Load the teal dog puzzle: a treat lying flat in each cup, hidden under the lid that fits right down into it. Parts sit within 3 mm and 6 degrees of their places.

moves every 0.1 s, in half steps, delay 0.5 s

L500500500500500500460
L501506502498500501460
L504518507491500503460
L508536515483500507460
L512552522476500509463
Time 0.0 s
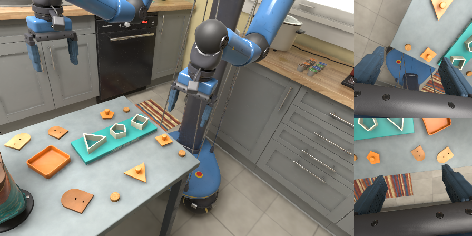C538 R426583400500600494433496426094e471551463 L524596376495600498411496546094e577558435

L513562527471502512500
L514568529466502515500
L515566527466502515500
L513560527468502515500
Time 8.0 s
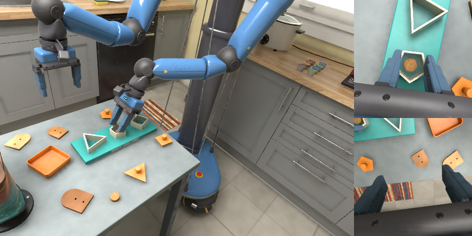C538 R426603399500600494432496427094e471571463 L468636400466586463427500568040e563576447

R555526437480528492500 L601488485502488499540
R555526437480528492500 L603496485501486498540
R552526439480528490500 L603500485501484498533
R552526440480528490500 L605502484501484498500
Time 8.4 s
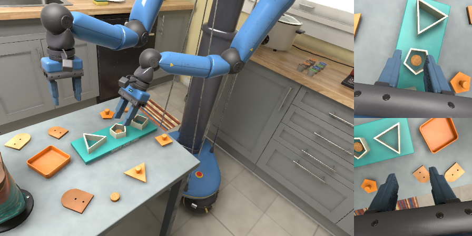C538 R434608390502599484423492437048e474572463 L474627399467587463425500567040e567578448

R550524440480528490500 L603502483501482498500
R550524440483528488500 L603502485501480498500
R552524440483528488500 L605500486501480498500
R553526437482528490500 L605500486502478499500
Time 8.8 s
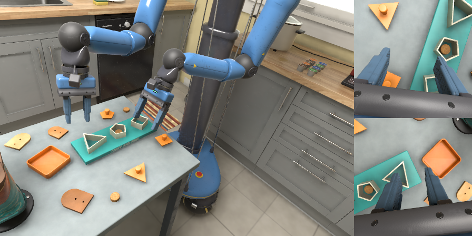C538 R446614375503595469411489456041e479574464 L496624396471587461419499559083e583582452

R556530433483528488500 L603500485502476499500
R559534430485524489500 L601500485501474498500
R560542433488512492500 L594500487501474498500
R557548436493502496500 L583500488501476498500
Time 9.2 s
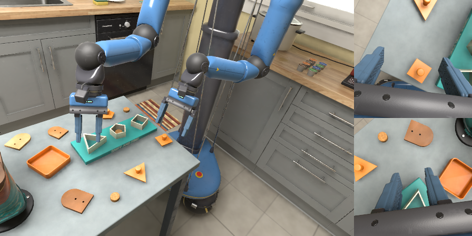C538 R457620362503590456403492477041e483574463 L519624393477588458412499548094e598584459

R544556451 L562500490501482498500
R529560465498498499500 L540500493501488498500
R518550481 L520500498
R509532492 L504500499
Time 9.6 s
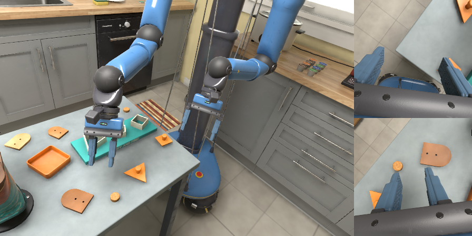C538 R470627347501584446400499496041e487572458 L541624390485589456405499531094e608583468

R502516499500498500500
R500504500
hold
hold
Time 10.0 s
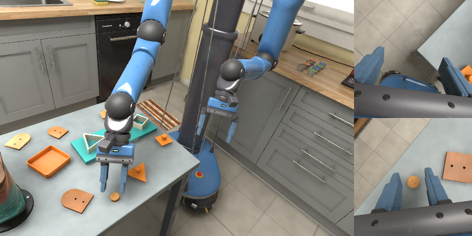C538 R479640338503583444400500496041e489565446 L553624388491589456402500519094e611581474

R500506500500500500497
R500514500499500502496
R500516500
R500514500500500500500
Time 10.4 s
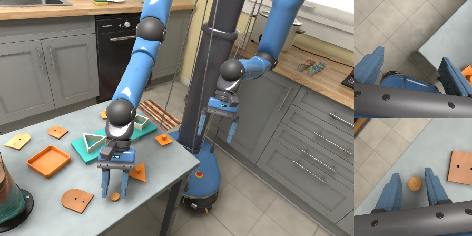C538 R480643337503583444400500495041e489562442 L553624388491589455402500519094e611581474

R500506500500500500497
R500500500
hold
R500500500500500500497
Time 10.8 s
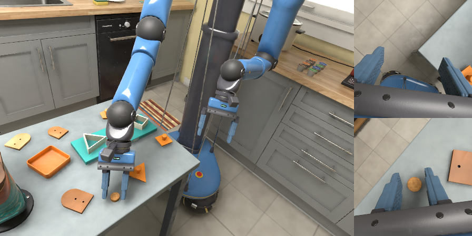C538 R480645337503583444400500495039e489561441 L553624388491589455402500519094e611581474

hold
R500500500500500500497
hold
R499498502500500500497
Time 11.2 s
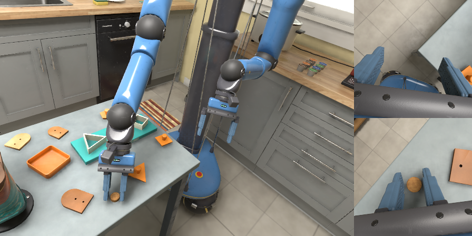C538 R480647337503583444400500495034e489559439 L553624388491589455402500519094e611581474

hold
R500498500
R501486498
R500468500500500500497
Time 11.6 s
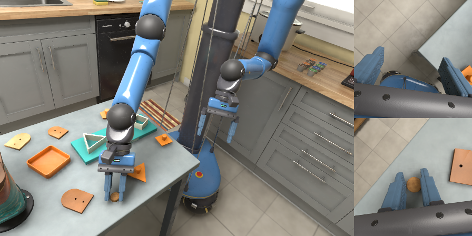C538 R480647337503583444400500495028e489559438 L553624388491589455402500519094e611581474

R498448506500500500496
R495434515500500500509
R488434534
R479444550500500500497
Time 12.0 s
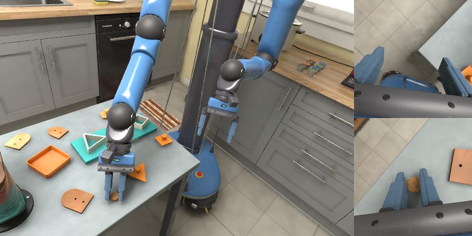C538 R479646337503583444400500495025e489559439 L553624388491589455402500519094e611581474

R469466568500500500496
R463486581501500498509
R462500589
R462504591500500500500
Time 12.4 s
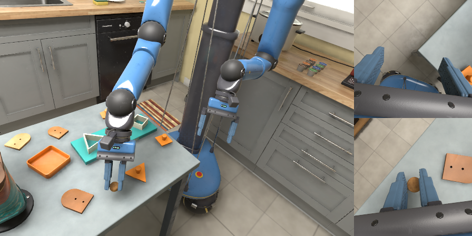C538 R479634339502583444400499495024e490566447 L553624388491589455402500519094e611581474

R460508590
R461508588500502500500
R465506579500504500500
R470506570502504501500
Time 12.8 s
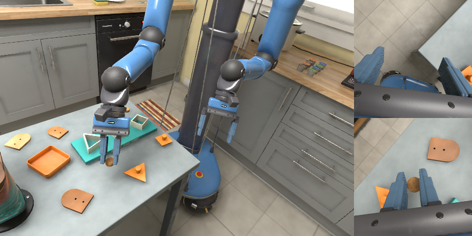C538 R472627355503583444400500495023e489575463 L553624388491589455402500519094e611581474

R476506551
R484504531500502500500
R493502515
hold
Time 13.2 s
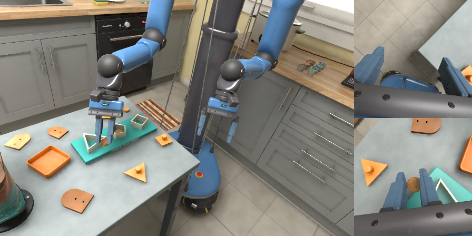C538 R463628375502583444400500496024e491581480 L553624388491589455402500519094e611581474

hold
R487504496
R471510491
R466520490
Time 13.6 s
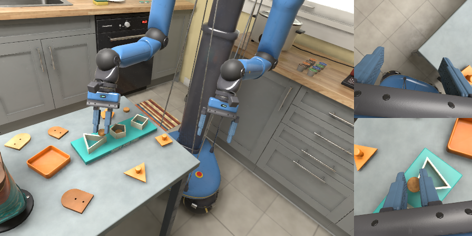C538 R459629384501583444400500498024e493583489 L553624388491589455402500519094e611581474

R468526488
R481528492
R494522498500500500516
R501512502
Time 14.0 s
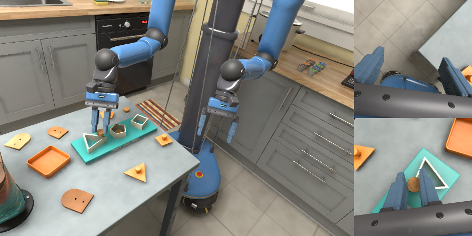C538 R457630384501583444400500498024e492583489 L554624388491589455402500519094e611581474

hold
R500500500
hold
hold
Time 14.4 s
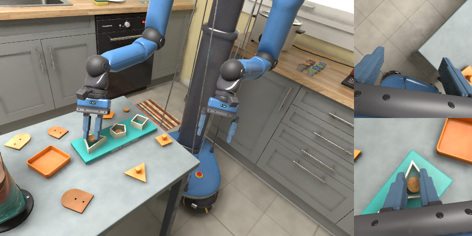C538 R452636382501583444400500498024e490582485 L553624388491589455402500519094e611581474

hold
hold
R502482501
R505464497500498500500
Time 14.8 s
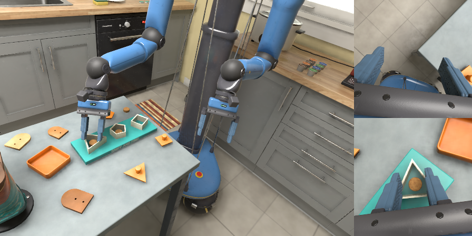C538 R452637382501583444400500498040e489582485 L553624388491589455402500519094e611581474

R522454490502490501500
R539452481504482501500
R556466473504474501500
R571482465504466501500
R578496463506462500500
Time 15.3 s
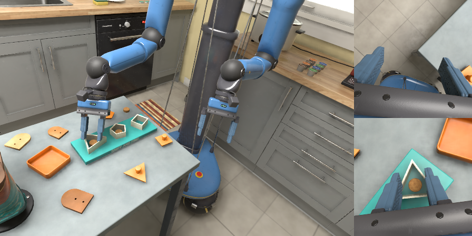C538 R452635382501583444400500498040e490582485 L553624388491589455402500519094e611581474

R581504462506462500500
R586516459504464501500
R589526456504466501500
R581538460502474501500
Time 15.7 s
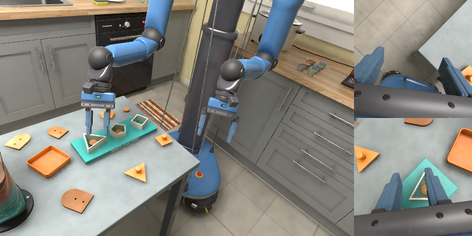C538 R460626378507584446401499485040e489581482 L553624388491589455402500519094e611581474

R566546468500484500500
R544542480
R524532489498498499500
R509518497
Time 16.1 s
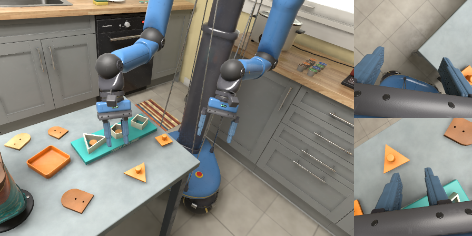C538 R478627370521586454409500458040e490579473 L553624388491589455402500519094e611581474

hold
hold
hold
R500512500
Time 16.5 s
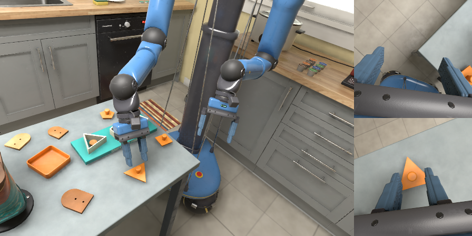C538 R493637362527587458416500446040e492576465 L553624388491589455402500519094e611581474

R500524500
R500526500
R498522499
R498512499
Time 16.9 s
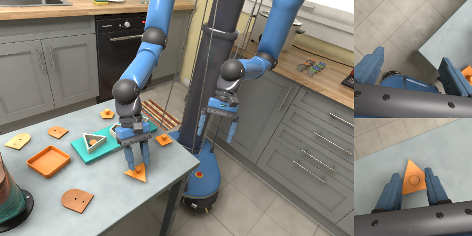C538 R494639362527586458416499446040e492576464 L553624388491589455402500519094e611581474

hold
hold
R500500500502500501474
hold
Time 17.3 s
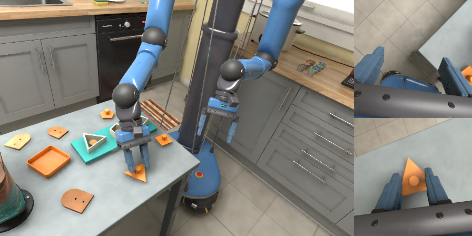C538 R494643362527587458416500446040e492576463 L553624388491589455402500519094e611581474

hold
hold
hold
R502498501500500500492
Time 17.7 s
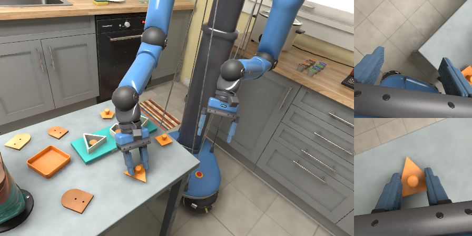C538 R494645362527587458416500446040e491575463 L553624388491589455402500519094e611581474

R502496501
R500484500
R498466501500500500504
R492444506498504499500
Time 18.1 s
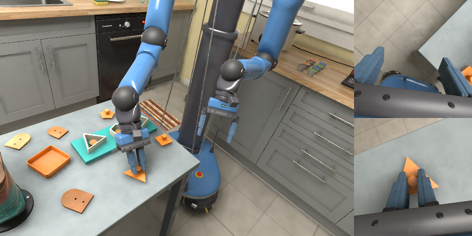C538 R494645361527587458416500446019e491575462 L553624388491589455402500519094e611581474

R484430512500510500500
R472436523501518498500
R459450531501526498500
R449472537500532500500
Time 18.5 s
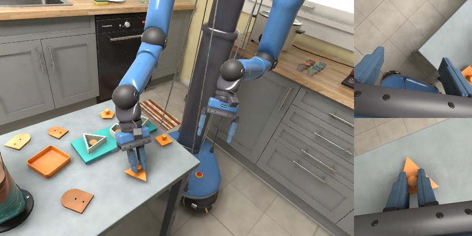C538 R494642362527587458416500446018e492575463 L553624388491589455402500519094e611581474

R446488540500534500500
R445498542500536500500
R445502542500536500500
R445506542500536500500
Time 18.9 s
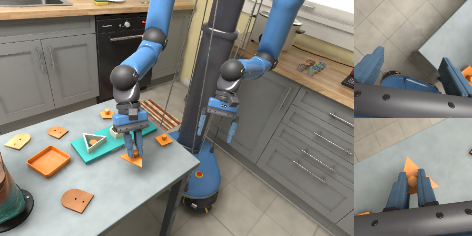C538 R489629365523587455411500455018e492578468 L553624388491589455402500519094e611581474

R446506540500536500500
R452504535501532502500
R459504531501528502500
R470504524500522500500
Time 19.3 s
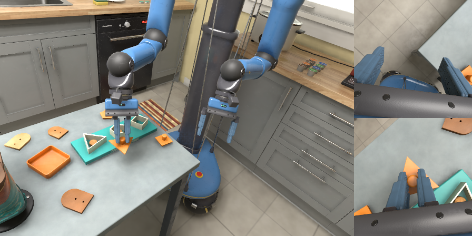C538 R477626374510587451402500480018e492581479 L553624388491589455402500519094e611581474

R480502517500514500500
R489500507
hold
R500500500
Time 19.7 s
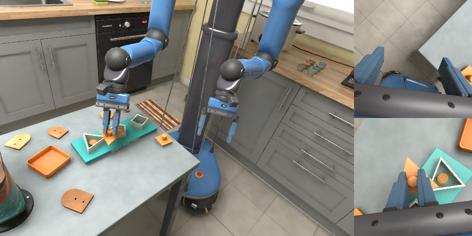C538 R466627383497587450400500505018e493582487 L553624388491589455402500519094e611581474

hold
R498500501
R482502497
R466504494500502500500
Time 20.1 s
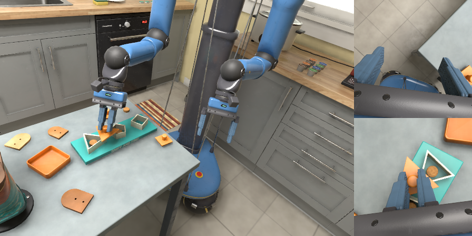C538 R462628386493587451401500514018e494583489 L553624388491589455402500519094e611581474

R457510491
R455516490
R470520495
R488520498
R498522501
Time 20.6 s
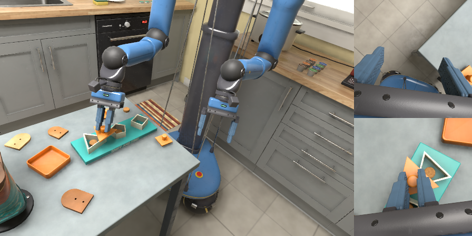C538 R459628385493587451401500514018e494583489 L553624388491589455402500519094e611581474

R500518500500500500522
R502512501
hold
hold
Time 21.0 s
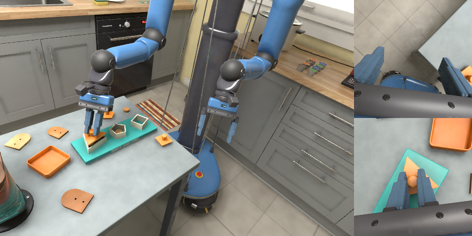C538 R451632384493587451401500515018e491582485 L553624388491589455402500519094e611581474

hold
hold
hold
hold
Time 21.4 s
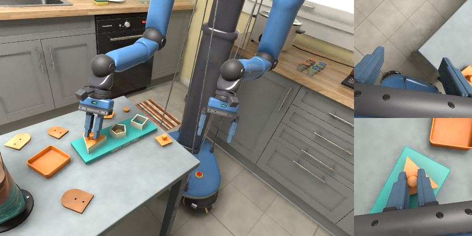C538 R451635384493587451401500515025e490582484 L553624388491589455402500519094e611581474

R499484502
R500468506
R499460523500502500500
R499460544502504501500
R500470569504506499500
R502486589507508498500
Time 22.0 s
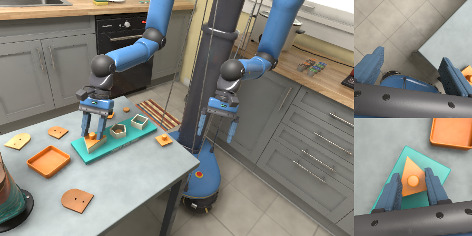C538 R452635384493587451401500515040e490582485 L553624388491589455402500519094e611581474

R501500599507510498500
R501510601506512500500
R499522598504512499500
R499532594502512499500
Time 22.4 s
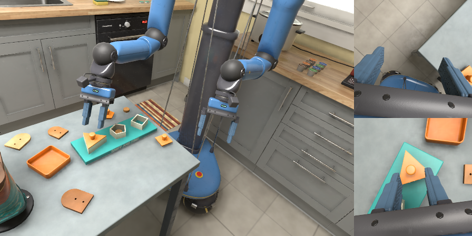C538 R451627391492587452401500517040e492583489 L553624388491589455402500519094e611581474

R501540580502512501500
R502546563502510501500
R500540542
R499530523500502500500
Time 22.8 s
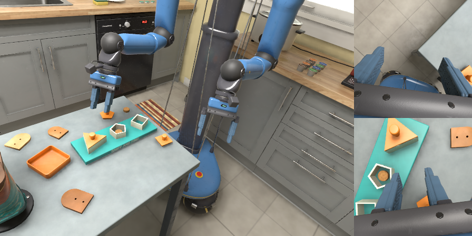C538 R452627413489589457403500525040e500584503 L553624388491589455402500519094e611581474

R499516510
hold
R500500500
hold
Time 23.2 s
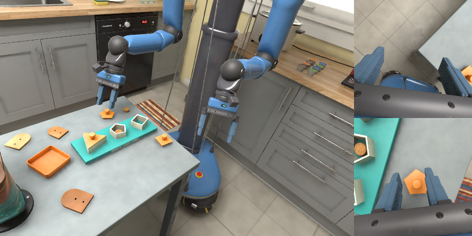C538 R452636429486590459405500532040e509582515 L553624388491589455402500519094e611581474

hold
R501510498
R501522498
R501526498
R502522499
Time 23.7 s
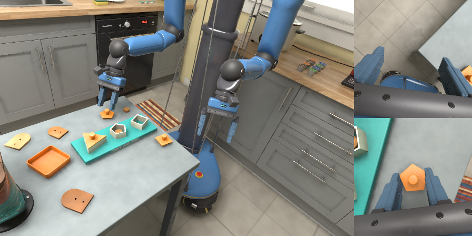C538 R452639431486590458405500532040e511581516 L553624388491589455402500519094e611581474

R502514499
hold
hold
R499500502500500500474
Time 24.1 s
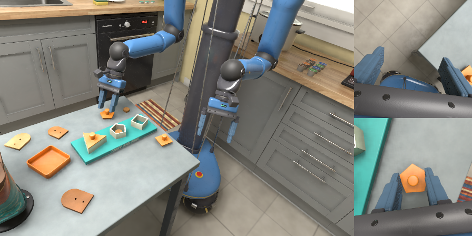C538 R452642430486590459405500533040e511582516 L553624388491589455402500519094e611581474

hold
hold
hold
hold
hold
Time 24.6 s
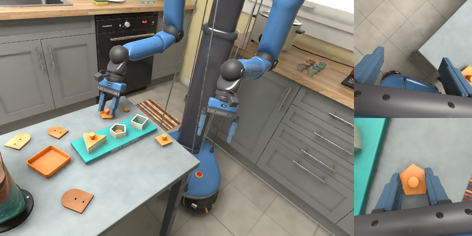C538 R452645430486590458405500533040e511582516 L553624388491589455402500519094e611581474

R500498500500500500492
hold
R500496500
R500484500
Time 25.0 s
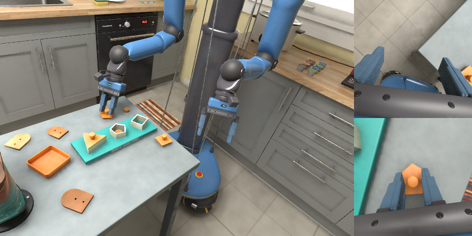C538 R452645430486590458405500533023e511582516 L553624388491589455402500519094e611581474

R502464499
R507442490500496500500
R513428479500490500500
R522436461500480500500
R534456443500474500500
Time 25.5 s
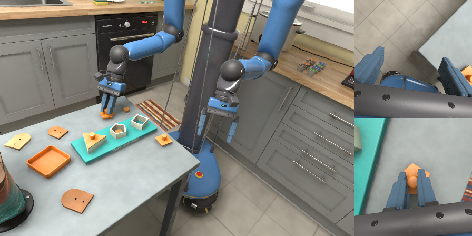C538 R452645430486590458405500533018e511582516 L553624388491589455402500519094e611581474

R539478434501470498500
R539496434501470498500
R532504449500478500500
R523504467498486499500
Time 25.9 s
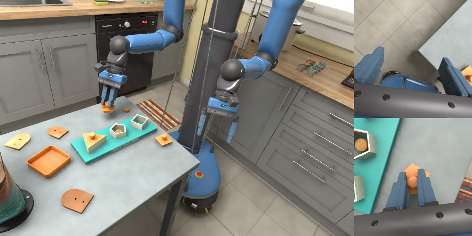C538 R453633428487590458404500529018e510582516 L553624388491589455402500519094e611581474

R511500485498492499500
hold
R500500500
hold
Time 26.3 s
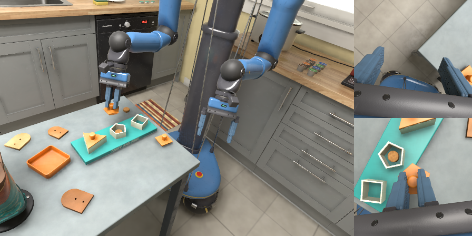C538 R461627415496590457400500508018e503583509 L553624388491589455402500519094e611581474

R501500498
R508502486
R518504470
R524510461
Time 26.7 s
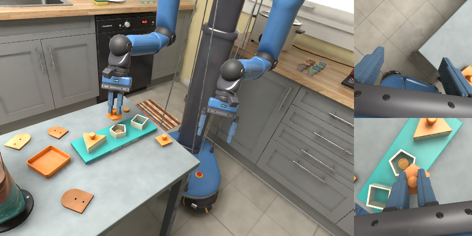C538 R464628410499590456400500501018e501583506 L553624388491589455402500519094e611581474

R524516461
R514518473
R505520491
R501522498
